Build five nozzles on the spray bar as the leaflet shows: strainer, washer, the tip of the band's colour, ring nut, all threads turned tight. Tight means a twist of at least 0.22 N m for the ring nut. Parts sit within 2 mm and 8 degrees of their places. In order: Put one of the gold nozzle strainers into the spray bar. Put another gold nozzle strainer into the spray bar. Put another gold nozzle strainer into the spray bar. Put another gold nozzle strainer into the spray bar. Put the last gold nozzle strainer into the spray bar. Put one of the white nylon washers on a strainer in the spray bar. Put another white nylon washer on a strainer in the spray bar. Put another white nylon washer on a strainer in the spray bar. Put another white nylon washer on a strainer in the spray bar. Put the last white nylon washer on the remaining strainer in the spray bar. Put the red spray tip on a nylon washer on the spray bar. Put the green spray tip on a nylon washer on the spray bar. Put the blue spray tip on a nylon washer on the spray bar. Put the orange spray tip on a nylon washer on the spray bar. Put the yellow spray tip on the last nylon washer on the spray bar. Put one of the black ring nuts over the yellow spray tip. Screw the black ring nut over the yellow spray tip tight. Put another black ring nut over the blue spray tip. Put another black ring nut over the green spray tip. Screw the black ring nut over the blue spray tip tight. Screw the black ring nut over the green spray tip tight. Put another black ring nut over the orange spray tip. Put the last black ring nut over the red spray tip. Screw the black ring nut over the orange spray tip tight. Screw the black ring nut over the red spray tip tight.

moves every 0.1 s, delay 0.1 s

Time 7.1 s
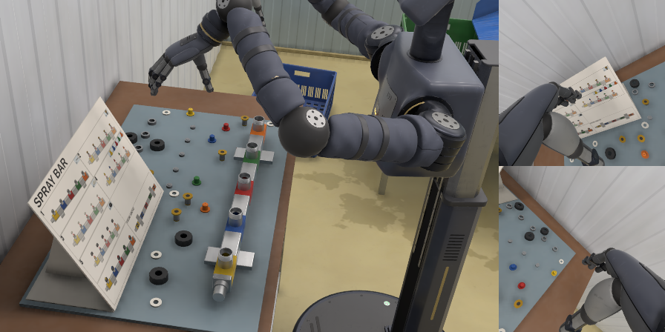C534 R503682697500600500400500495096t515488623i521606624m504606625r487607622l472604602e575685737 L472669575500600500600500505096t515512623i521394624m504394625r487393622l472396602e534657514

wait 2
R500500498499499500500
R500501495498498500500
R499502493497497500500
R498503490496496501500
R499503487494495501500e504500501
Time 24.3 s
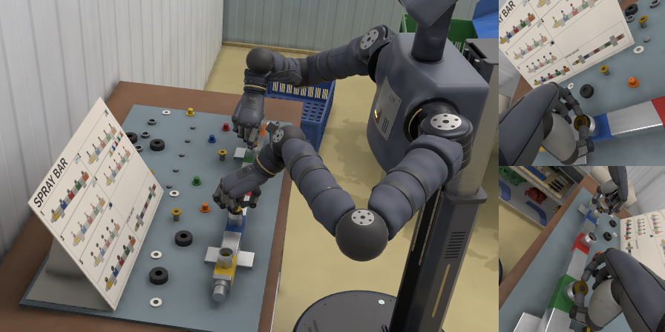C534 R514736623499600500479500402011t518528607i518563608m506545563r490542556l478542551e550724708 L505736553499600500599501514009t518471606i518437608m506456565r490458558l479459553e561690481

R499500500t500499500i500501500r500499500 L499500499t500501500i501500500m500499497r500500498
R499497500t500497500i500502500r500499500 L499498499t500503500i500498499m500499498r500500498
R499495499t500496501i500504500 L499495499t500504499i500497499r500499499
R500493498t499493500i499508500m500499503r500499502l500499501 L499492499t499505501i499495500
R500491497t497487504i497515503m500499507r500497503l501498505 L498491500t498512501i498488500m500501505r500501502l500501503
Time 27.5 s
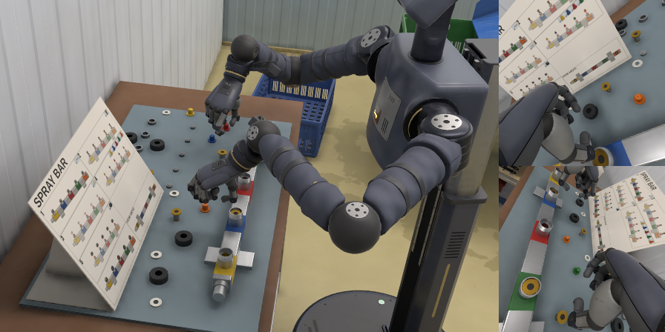C534 R491729630501600500446500416021t517521606i517571607m506543574r490540566l479539559e544721705 L489733555500600500600500494018t516477606i517431606m506456572r490460564l479461558e557688484

R459500533500516501500t500501501i500501501 L482510514500508500500t500501500i499497501l500500502
R458500531501515501500i500501500 L483512513500508501500
R454500519501515501500 L483513512501508501500t500498500
R452500502500515500500 L483514512501508500500
R457500480500515500500 L483516511500508500500
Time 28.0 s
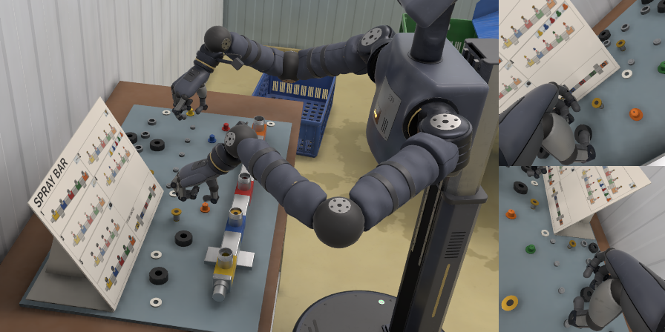C534 R469729641500600500426500433020t517522607i517572607m506543574r490540566l479539559e541718704 L480738561500600500598500480020t516478606i517429607m506456574r490460566l479461560e552690489

R466500462501515501500 L483516511500509501500
R473500452501515501500 L485515511500509501500
R476502450500515501500 L487515510500508500500
R478511452500516501500 L489515508500508500500e494504510
R480522456500516501500 L491514507500508500500e496502507
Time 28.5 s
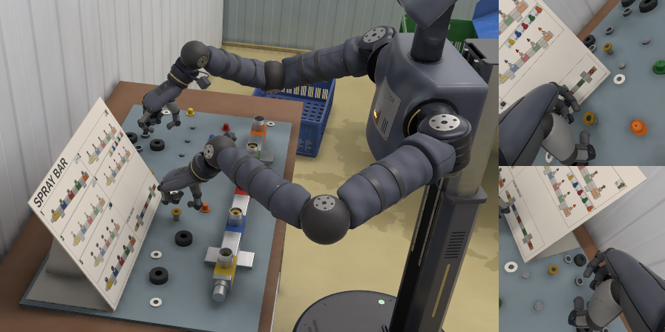C534 R451731617501600500408501460020t517522607i517572607m506543574r490540566l479539559e525716678 L471748567500600500593499462020t516478606i517429607m506456574r490460566l479461560e546695498

R486535467500515501500 L494511504501507501500
R492543480500514501500 L498508502501506501500
R497541490500513501500 L500504501500503500500
R500531496500511501500 L500501501
R501517499500506501500
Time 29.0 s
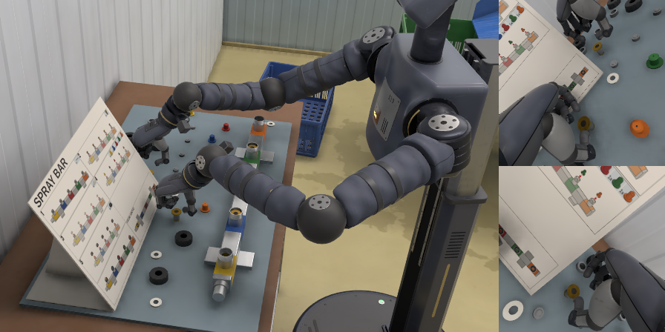C534 R447749607500600500401500483020t517522607i517572607m506543574r490540566l479539559e526721667 L469752569500600500589500454020t516478606i517429607m506456574r490460566l479461560e546696499

hold
R497500501500500500500
hold
L498500500
hold
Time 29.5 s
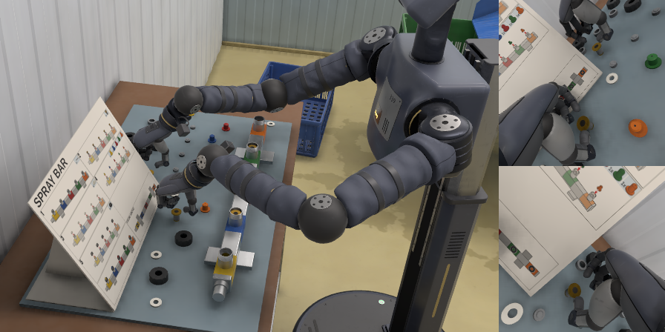C534 R446749608499600500401499485020t517522607i517572607m506543574r490540566l479539559e527722666 L469751569500600500589500455020t516478606i517429607m506456574r490460566l479461560e545696499

hold
Re498495504
Re495487511
Re492480515
Re492477516
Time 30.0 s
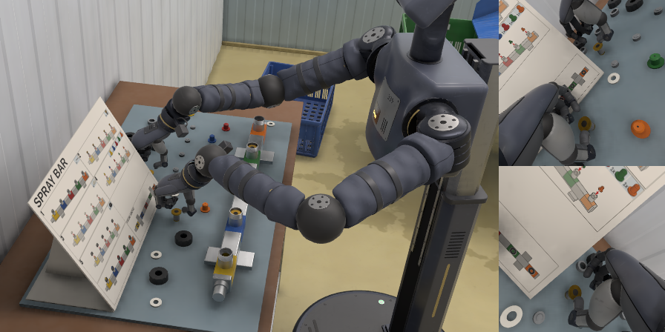C534 R446749608499600500401499485020t517522607i517572607m506543574r490540566l479539559e524717670 L468752568500600500589500455020t516478606i517429607m506456574r490460566l479461560e545696499

Re492476515 L501499501
Re492475513
R500500501e493476511
Re493475509 L500500500
R501500499e493474506 L501500500
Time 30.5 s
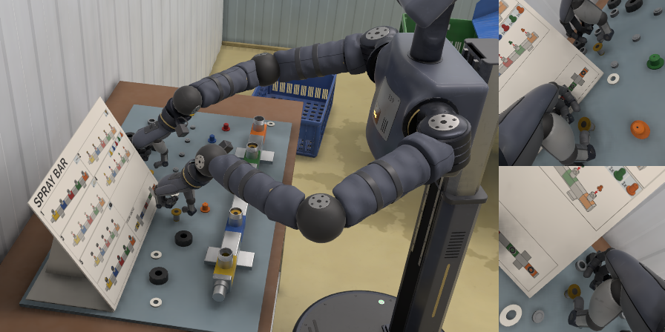C534 R446749608499600500401499485020t517522607i517572607m506543574r490540566l479539559e521707675 L469751569500600500589500455020t516478606i517429607m506456574r490460566l479461560e545696499

Re494474504
Re494474502
Re495477501
hold
hold
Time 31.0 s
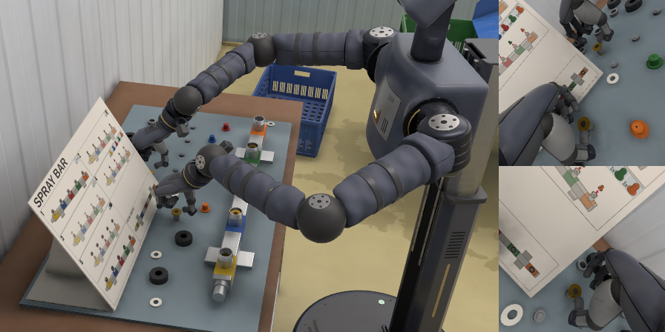C534 R446749608499600500401499485020t517522607i517572607m506543574r490540566l479539559e518693678 L469752569500600500589500455020t516478606i517429607m506456574r490460566l479461560e545696499

hold
R502504499500501500500
R503507498500502499500
R502506498
hold
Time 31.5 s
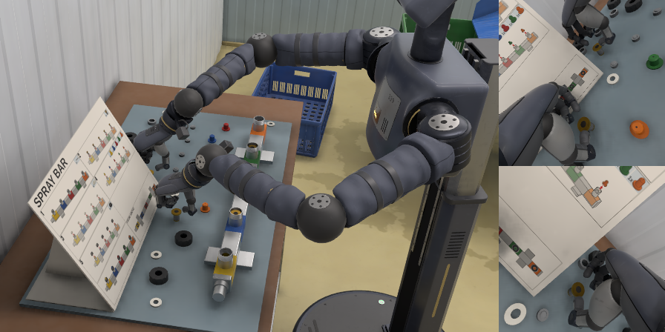C534 R447751607500600500401500487020t517522607i517572607m506543574r490540566l479539559e518693677 L469751569500600500589500455020t516478606i517429607m506456574r490460566l479461560e545696499

hold
hold
R501503500t501505499i501495500 L499505499t501496500i501505500
R501507499 L499509499
R500506499i500495501 L499507499t501496500i501505500
R500502500t500502500i500495500 Li500505500
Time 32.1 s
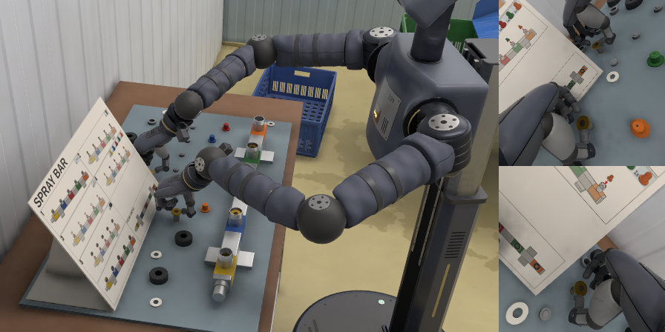C534 R447753607500600500401500487015t517526606i518568607m506543574r490540566l479539559e518694677 L468753568500600500589500455016t517475606i517432607m506456574r490460566l479461560e545697499

Ri500495500 Lt500498500i500505500
Rt500502501i501495500 L501499501t500498500i500505500
Ri500499500 Lt500501500i500501500
Rt500502499i500498499 Lt500498499i500502498m500500499r500500499l500500499
Rt501505497i501495497m500500497r500501498l500501498 Lt500497499i501503498m500500497r500500497l500500498
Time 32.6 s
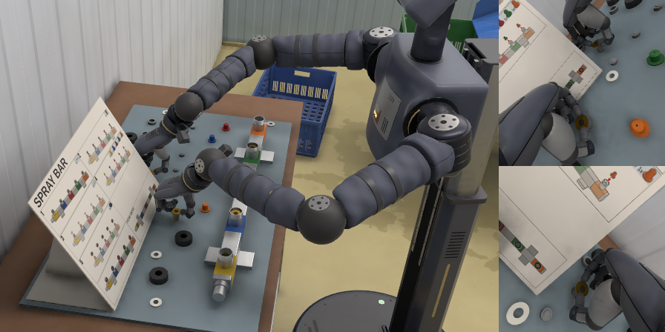C534 R447753607500600500401500487010t517528607i518563608m506543574r490540566l479539559e518694677 L468754568500600500589500455012t517473606i518437608m506456574r490460566l479461560e545697499

Rt501507496i502492496r500500497l501500497 Lt500495498i501505498l500500497
Rm500500497r500500497l501500497 Lt500495498i501506498m500500497r500500497
Rt500508497i501490496m500500497r500500497l501500497 Lt500495498m500500497r500500497l501499497
R500498500m500500497r500500497 L500499500t500495498i501507497m500500497r500500497
R500489500m500500497r500500497l500500498 L501494498t500494497i501508496m500500497r500500497l501499498
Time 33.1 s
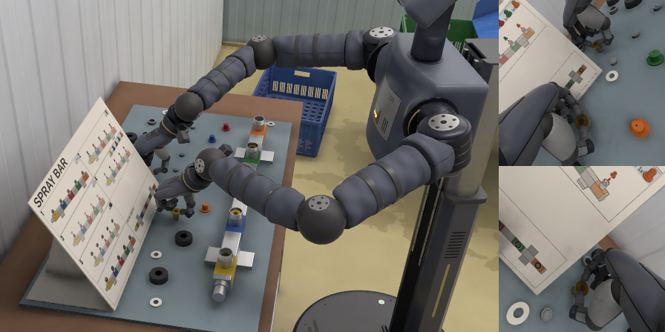C534 R447753607500600500401500487010t518528607i518564608m507544570r490540562l479539556e518694677 L468754568500600500589500455010t517471606i518437608m507456570r490460562l479461556e545697499

R499477500t500508496m500500497r500500497l500500498e498486502 L503487494m500500497r500500497l500500498
R500463500e498478504 L509483485
R503454499m500500497r499501498l500501498 L514482475t501493496i501508497m500500497r499499498l500500498
R511453496 L517481469t501494496i501506498m500500497l500499498
R521459492501500500500 L518482468t501495497i501505499r500499499
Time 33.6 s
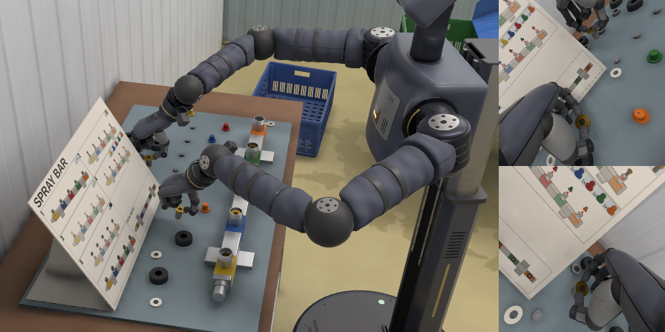C534 R447739607500600499401500487010t518528607i518563609m507544565r490540558l479540553e517686678 L472747562500600500589500455009t517471607i518438607m507456566r490460558l479460553e550694493

R533474488m500501498r500501499l500501499 L519483468t500495497m500499498r500499499
R542489485e502493506 L518483468i501506498r500499499l500499499e524488475
R546497484e501496504 L518482468e524485477
R547499483r500501499l500501499e500498501 L518482468i501507497r500499499e526488478
R548501482e499499498 L519483468r500498499
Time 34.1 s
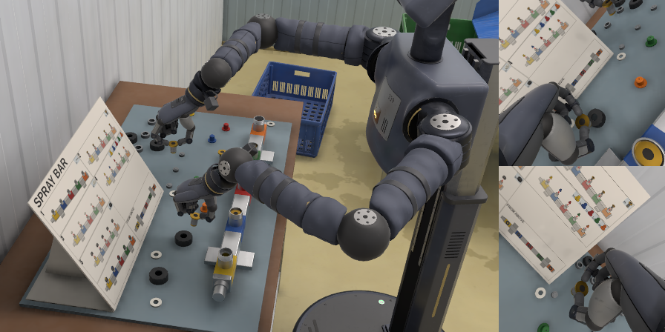C534 R466726601499600500401499487011t518528607i518563609m507545563r490541557l478541551e518680681 L483737545499600500589500455010t518471607i518437608m507455562r490458557l478458551e564688479

R548501481 L518483467
R548501482 L518484467t500497497i501504498
R547501482 L519486467t500498498i501504499m500500501r499500501l500500501
R547502483e495501483 L518491468m500500502
R544504484e495502480 L517498470r500501501l501501501
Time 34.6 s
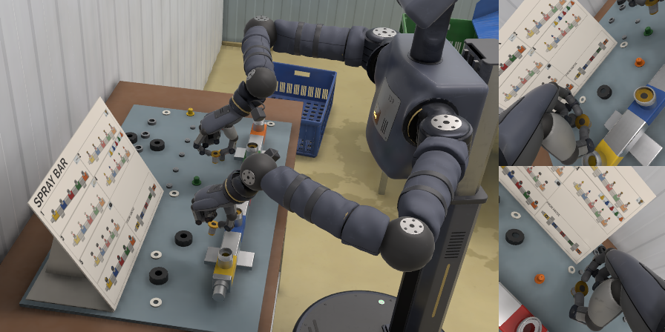C534 R493727592499600500401499487011t518528607i518563609m507545563r490542556l478542551e516681677 L494728527500600500589500455010t518471607i518437608m507455563r490457556l478458551e581684469

R534508487e496505482 L512506479500501499500r500501501l501501501
R522511492e497504489 L506512489
R510508497e499504493 L501509496
Re500503498
R500499500
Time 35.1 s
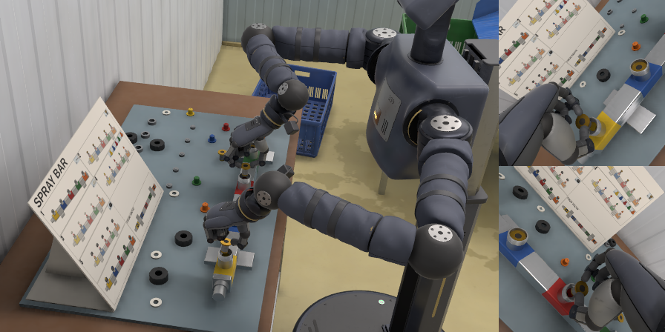C534 R509730587500600500401500487011t518528607i518563609m507545563r490542556l478542551e515683669 L500731517500600500589500454010t518471607i518437608m507455564r490458558l479459552e590683466

hold
R500500500 L501501500
R500505500 L501505500
R500509501 L503509501
R500510501 L503509501
